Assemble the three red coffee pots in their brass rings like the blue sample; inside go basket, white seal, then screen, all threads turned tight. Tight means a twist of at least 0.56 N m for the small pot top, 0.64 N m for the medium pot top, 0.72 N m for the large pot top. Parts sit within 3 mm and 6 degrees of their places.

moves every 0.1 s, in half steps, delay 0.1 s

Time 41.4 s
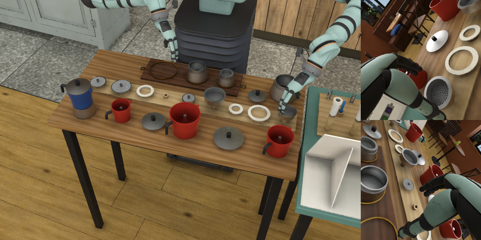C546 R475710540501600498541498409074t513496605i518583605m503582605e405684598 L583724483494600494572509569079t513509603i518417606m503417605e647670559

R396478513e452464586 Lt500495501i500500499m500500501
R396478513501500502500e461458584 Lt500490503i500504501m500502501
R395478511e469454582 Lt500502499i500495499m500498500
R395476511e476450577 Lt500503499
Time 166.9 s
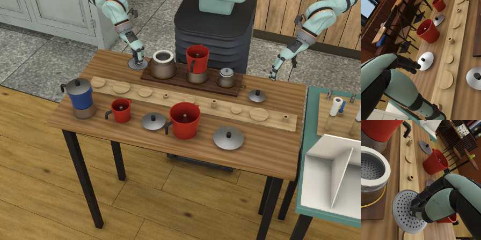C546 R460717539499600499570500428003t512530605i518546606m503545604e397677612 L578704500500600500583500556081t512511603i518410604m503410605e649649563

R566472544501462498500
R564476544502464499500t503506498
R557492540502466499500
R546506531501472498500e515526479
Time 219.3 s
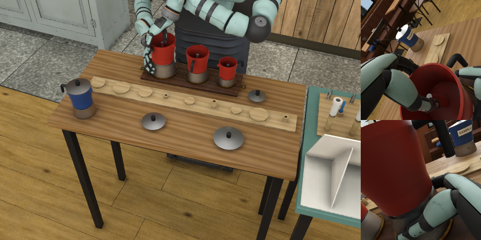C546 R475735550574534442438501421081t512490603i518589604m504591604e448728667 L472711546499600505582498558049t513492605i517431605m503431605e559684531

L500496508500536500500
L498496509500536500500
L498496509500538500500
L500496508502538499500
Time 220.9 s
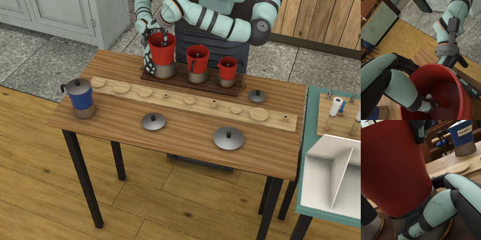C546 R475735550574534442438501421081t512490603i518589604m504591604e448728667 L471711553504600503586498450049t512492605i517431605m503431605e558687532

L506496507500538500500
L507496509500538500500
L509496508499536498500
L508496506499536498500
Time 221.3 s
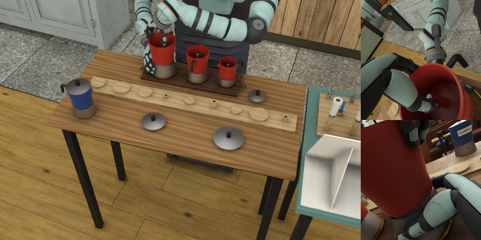C546 R475735550574534442438501421081t512490603i518589604m504591604e448728667 L473711554505600502566498425049t513492605i517431605m503431605e554685533

L508496506500536500500
L510496506500536500500
Rt499530503i500486503m499485501 L510496506498538501500
L508496506498538501500
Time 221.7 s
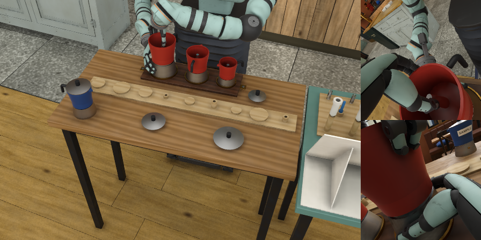C546 R475735550574534442438501421081t512490603i518589604m504591604e448728667 L474711555505600500542498409049t513492605i517431605m503431605e549683534

L509496504500536500500
L509496504500536500500
L509496504499538498500
L511496503499538498500
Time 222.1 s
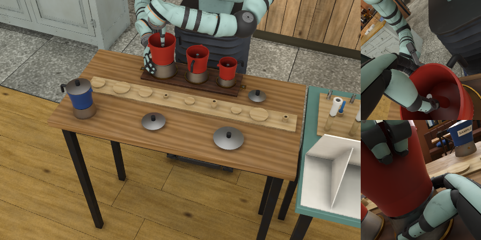C546 R475735550574534442438500421081t512489603i518589604m503591604e448728667 L475711555505600499515499401049t513492605i517431605m503431605e545680536

L509496504498534501500
L507496502498520501500t499483498m501504500
hold
hold
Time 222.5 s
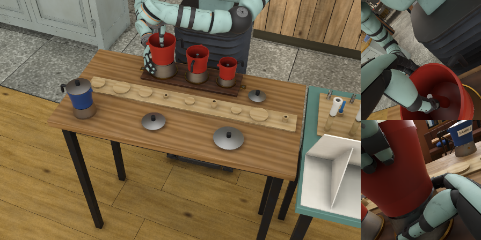C546 R475735550574534442438500421081t512489603i518589604m503591604e448728667 L476711555504600498499498400049t513493605i517431605m503431605e542678537

L502498501t499487499i500508499m501503500
Lt500496500i500503500m500501500
Lt500501500i500499500m500499500
Lt500501500i500499500
Lt500501500i500498500m500498500
Lt500502500i500497500m500497500
Lt500505500i500494500m500493500
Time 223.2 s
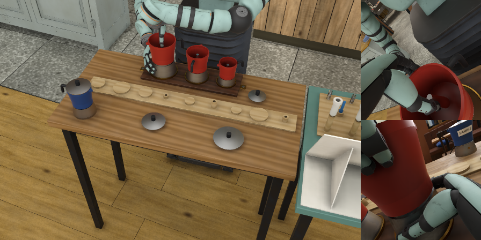C546 R475735550574534442438501421081t512490603i518589604m503591604e448728667 L476711555504600498499498400054t513495605i518429605m503429605e542678537

Lt500508500i500491500m500491500
Lt500505500
hold
Rm500485502
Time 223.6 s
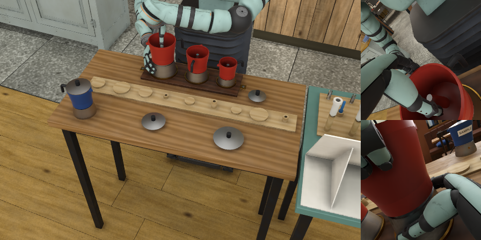C546 R475735550574534442438501421081t512490603i518589604m503591604e448728667 L476711555505600498499498400069t513502605i518420605m503420605e542678537

L504496501
hold
L502496501
L502492501
L502466501
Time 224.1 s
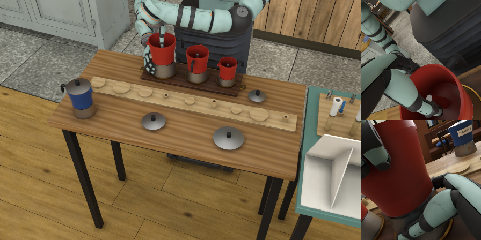C546 R475735550574534442438501421081t512490603i518589604m503591605e448728667 L476711556505600498499498400069t513502605i518420605m503420605e542677536

L501446498t500503500i500497500m500497500
L504462478502502506500t500508499i500494500m500491500e501482496
L506488461505494509500t500513496i500487496m500486497e513508494
L504500472502458506500t500515493i500484492m500486494
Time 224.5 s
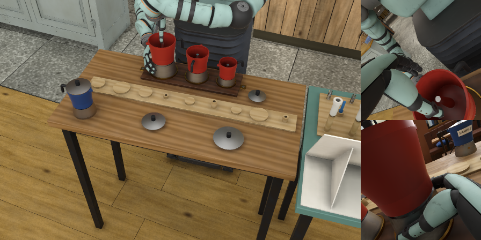C546 R475735550574534442438501421081t512490603i518589604m503591605e448727667 L476703552502600499499499400080t513507604i518414605m503414606e543674535

L502500491501420502500t499513493i500486492m500488493
L504498499501402502500t498508495m500492495
L502498501501398502500t500504498i500496498e570540484
L503498503500398500500i500500499
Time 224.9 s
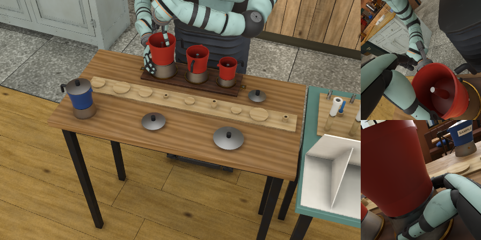C546 R475735550574534442438501421081t512490603i518589604m503591605e448727667 L477704550501600500564499423081t512521597i518398597m503400598e558682530

L503498503500400500500i500501500m500499500e553516489
L501500504501400502500
L501498502501400502500e523492492
L502498501501400502500
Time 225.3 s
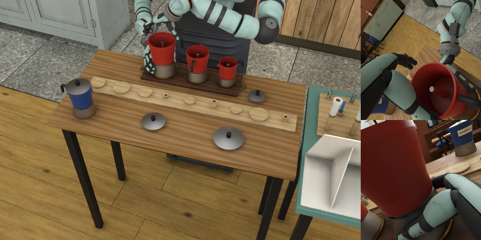C546 R475735550574534442438501421081t512490603i518589604m503591605e448727667 L477704550501600500598499480081t513522597i518400597m503399598e566682528

L501498502499400502500
L501498504498400501500e462460498
L501498502500400500500
L501498502500400500500
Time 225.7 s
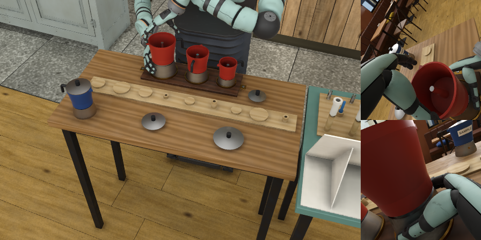C546 R475735550574534442438501421081t512490603i518589604m503591605e448727667 L476704550500600501579499562081t513522597i518400597m503399598e559673528

L501498502500398500500
L501498502499398498500
L501500502499406498500e421378543
L502518499498442499500
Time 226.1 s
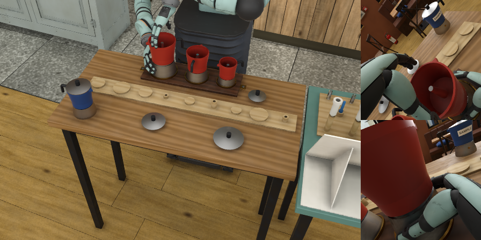C546 R475735550574534442438501421081t512490603i518589604m504591605e448727667 L476705550499600501516499599081t513522597i518400597m503399598e543651534

L504534499
Rt498529503i499487503m501484502 L504524499
L504506499
L502498501500500500500
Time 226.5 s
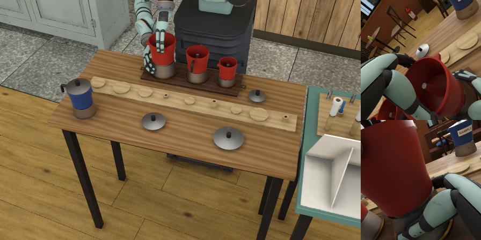C546 R475735550574534442438501421081t512490603i518589604m504591605e448727667 L476710550500600500507500600081t513522597i518400597m503399598e540651535

Lt500498501i500502502m500503502
L502498501t500491505i500508505m500508505
Lt500488506i500512507m500512506
Lt500492504i500505503m500512505
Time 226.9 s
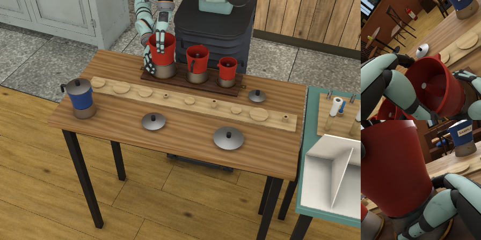C546 R475735550574534442438501421081t512490603i518589604m504591605e448727667 L476710550500600500507500600081t512519599i518401599m503403601e540651535

Lt501496501i500507503m500499499
hold
L503500503502506499500t501495501i499508502
L503500503502542499500t500496501i499507502m500500499
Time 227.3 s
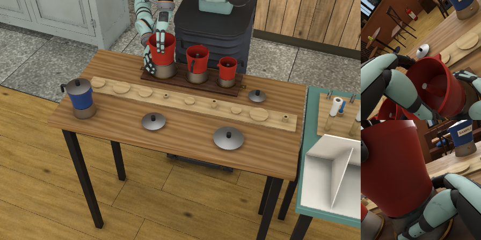C546 R475735550574534442438501421081t512490603i518589604m504591605e448727667 L476710550500600500509500600081t513517600i518402600m503404602e540651535

L503500503502580499500
L505500503502598499500t498498501i502506503
L504500501500600500500t498498501i502507503m500501500
L502500501501600502500t499497501
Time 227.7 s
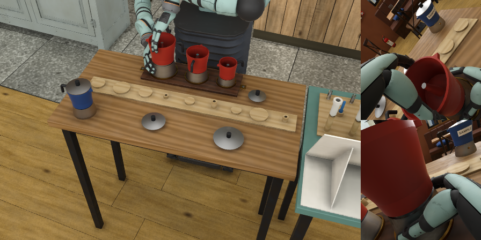C546 R475735550574534442438501421081t512490603i518589604m504591605e448727667 L476710550501600500569499573081t513516600i517403599m503405601e556668528

L503500503501602502500t499495502i501510504m500503501
L505500503500602500500t500492502
L504500501500602500500t500491503i501510505m500503502
L504500501502602499500t501490503i501511504m500503501e520526503
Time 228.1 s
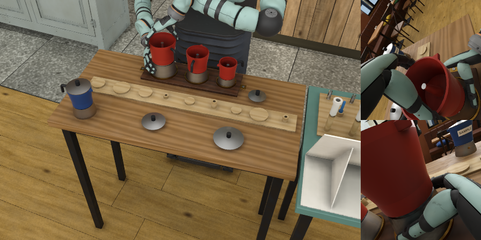C546 R475735550574534442438501421081t512490603i518589604m504591605e448727667 L476710550501600499599499514081t512515600i517403599m503405601e568676526

L504500501502600499500i501513505m500504501
L502500499502600499500t500490503i501514505
L502500499502602499500t500488503i501514505m500505501
L502500501500602500500e438502517
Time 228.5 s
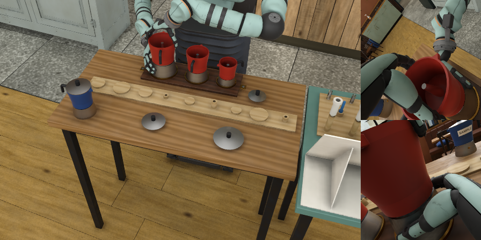C546 R475735550574534442438501421081t512490603i518589604m504591605e448727667 L477710550500600500575500434081t513515600i517404600m503406602e564678528

Rt499529503i500487503m499484501 L502500501500600500500t499486504i501515505
L502500501499602498500
L502500501498596499500t500484504i501516505m500506501
L501500502498558501500
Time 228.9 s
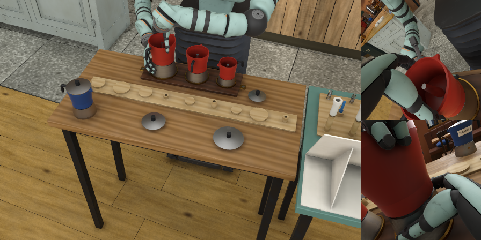C546 R475735550574534442438500421081t512489603i518589604m503591605e448727667 L477710550500600500511500401081t512515600i517405600m503407602e547674533

L502500501498520501500t500481504i501517505m500506501
Lt499480504m500506501
Lt499479504i501518505m500507501
Lt499484504i501514505m500505501
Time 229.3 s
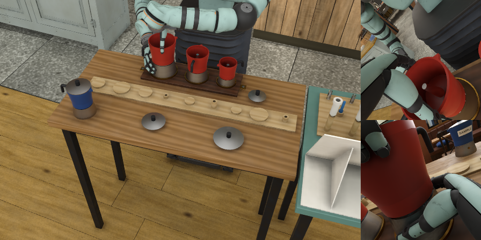C546 R475735550574534442438500421081t512489603i518589604m503591605e448727667 L476710550500600500503500400081t513516600i517403600m503406602e545673534

Lt500495502i500504502m500502501
Lt500501500i500499500m500499500
Lt499501499i500500499m500499499
Lt500501499i500500499m500498498
Lt502502499i500499499m500498498
Lt500503499i500497498m500497498
Lt500503498i500497498
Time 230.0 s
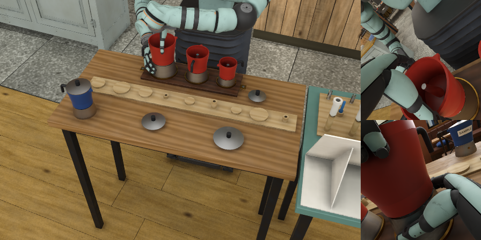C546 R475735550574534442438500421081t512489603i518589604m503591605e448727667 L477711550500600500502500400081t513518599i517402598m503404600e545673534

Lt499502498i500499499
Lt498501499i500501501
Lt499499500
Lt500499501
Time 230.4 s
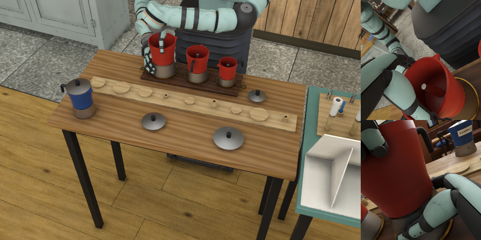C546 R475735550574534442438500421081t512489603i518589604m503591605e448727667 L477711550500600500502500400081t512520598i517401598m503402600e545673534

hold
L502496501
L502492501
L502474501t499499500
L502460501500494500500t500499500
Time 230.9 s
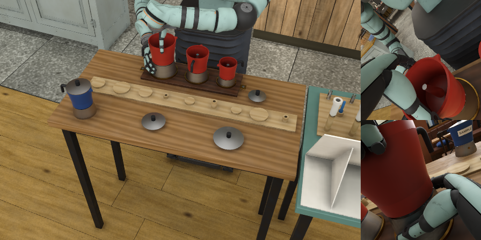C546 R475735550574534442438500421081t512489603i518589604m503591605e448727667 L477708550500600500502500400081t512520598i517401598m503402600e545672533

L502470501500458500500t501501499m500498499
L502488501500420500500t501502499i501499499
L504496501500404500500m500497499
L504498501501400502500i500498499
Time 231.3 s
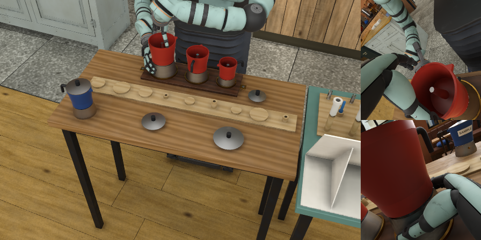C546 R475735550574534442438500421081t512489603i518589604m503591605e448727667 L477705550501600499558498419081t513521597i518400597m503400599e557673528

L502498501501400502500
L501498502501400502500i500499500e552494485
L501498502501400504500t500501499
L501498502501400504500
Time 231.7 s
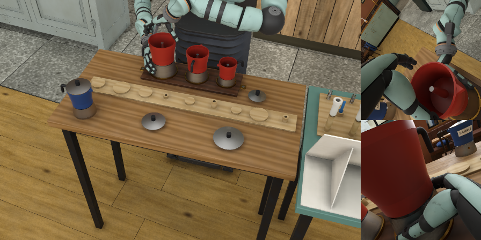C546 R475735550574534442439500421081t512489603i518589604m503591605e448727667 L477705550501600500598499482081t513522597i518399597m503399598e568671525

L503498503501402502500e495466495
L501496504501402502500
L501496502501400502500
L501496502500400500500
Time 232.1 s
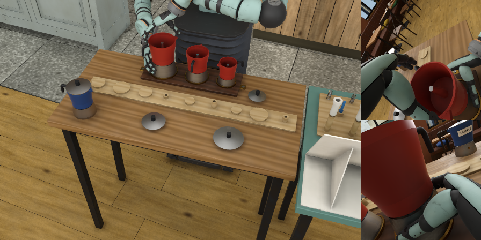C546 R475735550574534442438500421081t512489603i518589604m503591605e448728667 L477705550500600501589499546081t513522596i518399597m503399598e563662525

L500498500499400498500
L500498500498400499500
L501496502498400499500
L502500501498408499500
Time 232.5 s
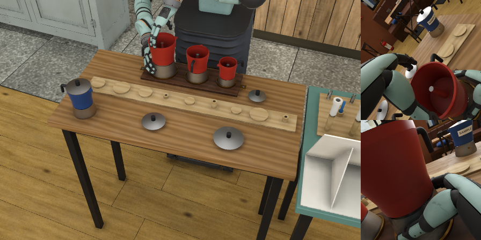C546 R475735550574534442439500421081t512489603i518589604m503591605e448728667 L476705550499600501524499597081t513522596i518399597m503399598e546645532

L502518501498442499500
L502536501e478520510
L504526499e492526500
L504508499
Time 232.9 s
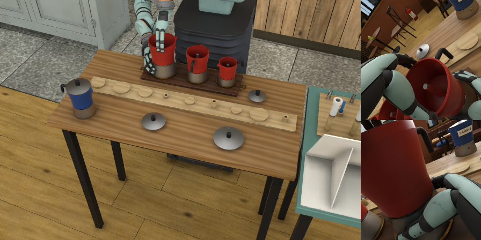C546 R475735550574534442439500421081t512489603i518589604m503591605e448728667 L476711550500600500507500600081t513522596i518399597m503399598e539644537

L502498501500500500500
Lt500499502i500504503m500503502
Lt500492505i500509506m500508505
Lt500489506i500514507m500512506
Lt500492504i500502500m500512505
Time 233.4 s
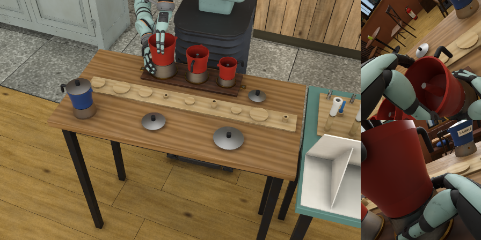C546 R475735550574534442439500421081t512489603i518589604m503591605e448727667 L476710550500600500507500600081t513519599i518401599m503406603e539643537

Lt500496501i499511504m500499499
Lt500495501
L502500501502506499500t500495501i499510504m500499498
L503500503502542499500
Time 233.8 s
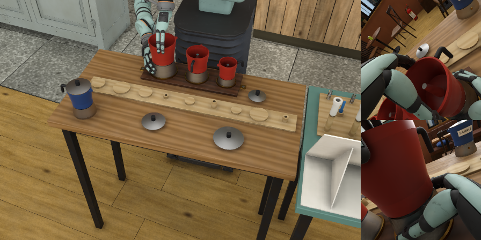C546 R475735550574534442439500421081t512489603i518589604m503591605e448727667 L476711550500600500509500600081t513517600i517403600m503405602e539644537

L503500503502580499500
L505500503502598499500t498496501i501511504m500501500
L505500503502602501500
L505502503502602501500t498494502i502512505m500502501
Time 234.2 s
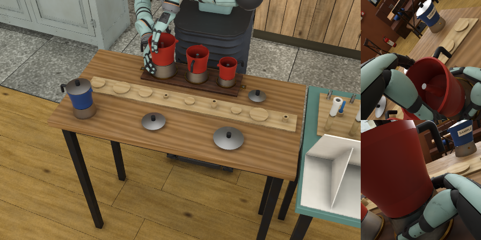C546 R475735550574534442438500421081t512489603i518589604m503591605e448727667 L476711550501600500562499579081t514515600i517404600m503405601e555658527

L505502503502602499500
L504500501502602499500t498493503i501514506m500503501
L504502501502602499500t499492503i500515506
L504502501502600499500t500490503i500516506
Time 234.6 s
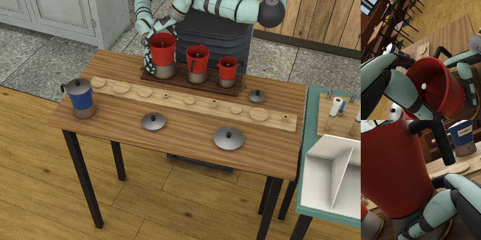C546 R475735550574534442438500421081t512489603i518589604m503591605e448727667 L476711550501600500599499514081t512516600i518402600m503406602e568666524

L504502499502600499500e499530504
L504502499502600499500t500487504i500518506
L502502499502602499500
L502502499499602498500t499486504i500519506m500504501
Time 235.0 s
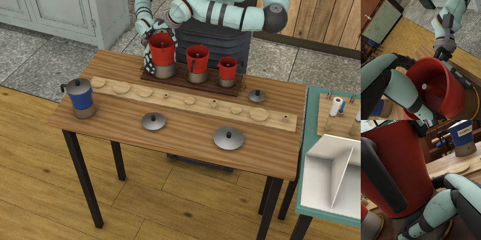C546 R475735550574534442438500421081t512489603i518589604m503591605e448727667 L477711550500600500582500442081t513516600i518403600m503406602e564672526

L502502499499602498500t499484504
L502502499499602498500t499483504
L502502501498594501500t499482505i500519506m500504501
L502502501498558501500t499481505i500520506m500505501
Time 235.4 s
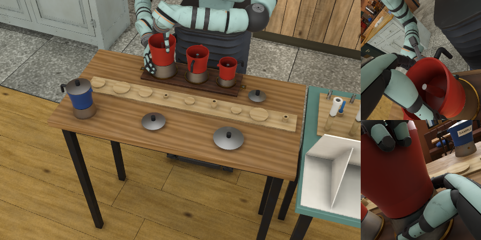C546 R475735550574534442438500421081t512489603i518589604m503591605e448727667 L477711550500600501519501402081t513515600i518404601m503407602e548670531

L502502501498522499500
Lt499478505i500520506
hold
Lt500481505i500516505
